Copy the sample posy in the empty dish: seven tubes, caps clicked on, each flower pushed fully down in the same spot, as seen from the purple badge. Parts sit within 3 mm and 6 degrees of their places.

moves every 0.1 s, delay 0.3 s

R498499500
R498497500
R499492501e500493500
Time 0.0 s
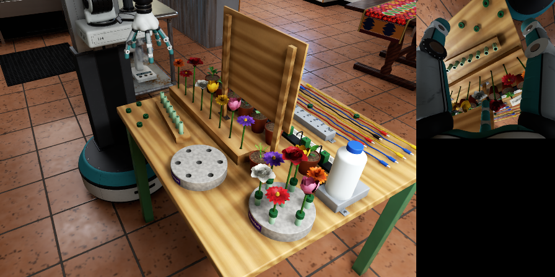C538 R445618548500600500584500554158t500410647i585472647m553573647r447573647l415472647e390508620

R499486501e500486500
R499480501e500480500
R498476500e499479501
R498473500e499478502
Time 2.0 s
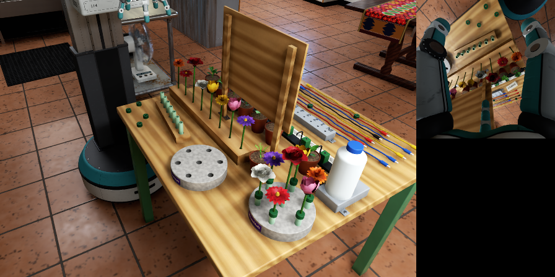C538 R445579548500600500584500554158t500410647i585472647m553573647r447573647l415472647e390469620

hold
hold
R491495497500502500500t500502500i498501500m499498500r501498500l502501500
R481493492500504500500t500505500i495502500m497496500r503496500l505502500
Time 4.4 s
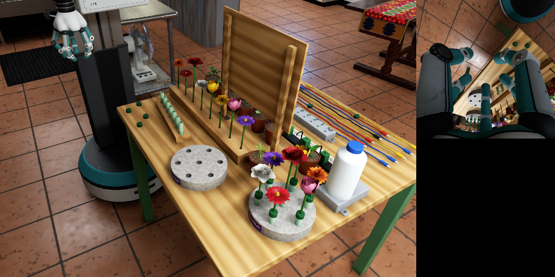C538 R387609520500600500598500518053t500458647i530490647m518525647r482525647l470490647e379478595

Rt500511500
R499498501t500506498i490503496m494491496r506491496l511504496
Rt500501500i499500500m500499500r500499500l501500500
Rt500501501
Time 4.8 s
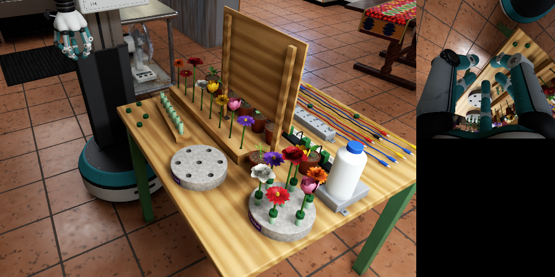C538 R387609520500600500598500518035t500472647i523492647m514520647r486520647l476492647e379478595

Rt500505498i494502497m496495497r504495497l505502497
Rt500514493i483506490m489486490r511486490l517506490
Rt500500501i501500501m501501501r499501501l499500501 B502502500
Rt500496503i508497504m505507504r495507504l492497504 B506509500
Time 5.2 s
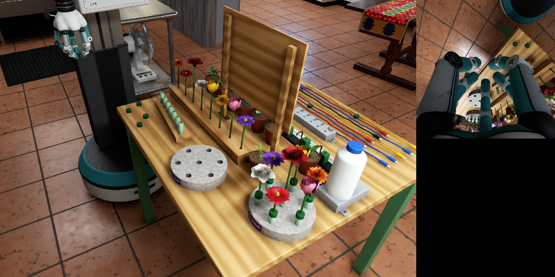C538 R387609520500600500598500518028t500476646i520493646m512517646r488517646l480493646e379478596

B512519499
B519530498
B525539498
R503500501 B530546498
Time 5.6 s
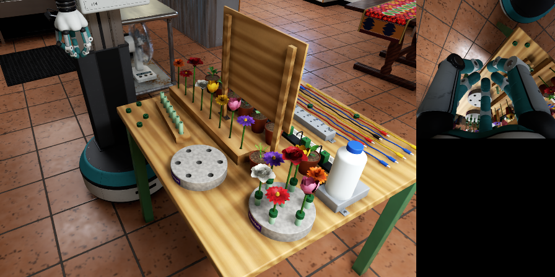C538 R390609520501600500598499518027t500477646i520493646m512517646r488517646l480493646e384478595

B534551498
B536554498
B536555498
B536555498
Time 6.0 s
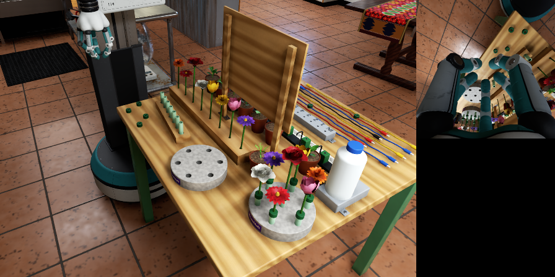C538 R412609520500600500599500517030t500476647i522493646m513518646r487518646l478493646e406478595

B535553498
B532548498
B527541498
B522533498
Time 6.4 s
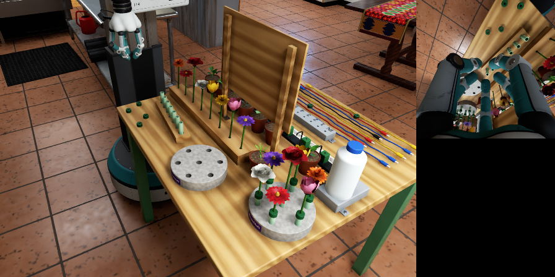C538 R437609519500600500599500517030t500476647i522493646m513518646r487518646l478493646e427478595

B516524499
B509514500
B504506500
B506505499
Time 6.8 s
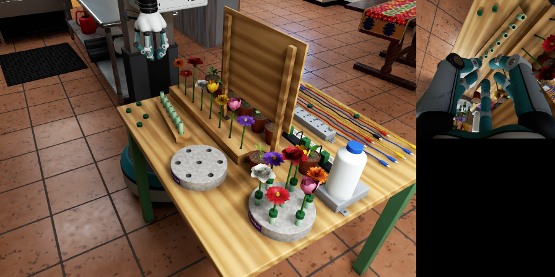C538 R457609519500600500599500516030t500476647i522493646m513518646r487518646l478493646e450478594

B513509498
B522515498
B531521497
B538525496
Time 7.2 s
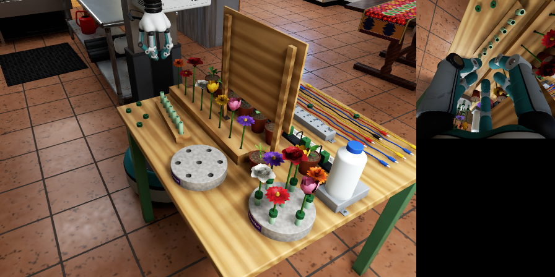C538 R459608518501600499599499516030t500476647i522493646m513518646r487518646l478493646e453478594

B543529496
B546531496
B548533495
B550534495
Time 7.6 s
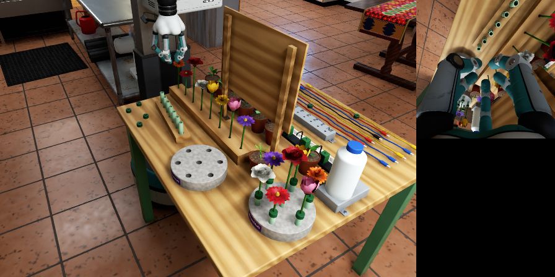C538 R476609509500600500599500515030t500476647i522493646m513518646r487518646l478493646e471478585

B550534495
B548532495
B544529495
B539526496
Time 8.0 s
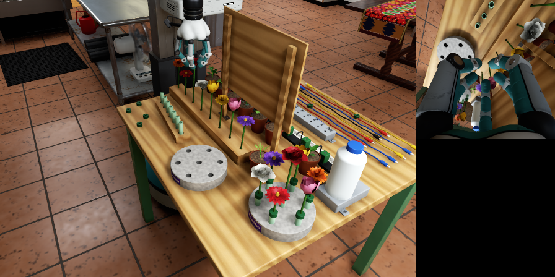C538 R497609499500600500599500513030t500476647i522493646m513518646r487518646l478493646e493478574

B533523497
B526518497
B518512498
B510507499
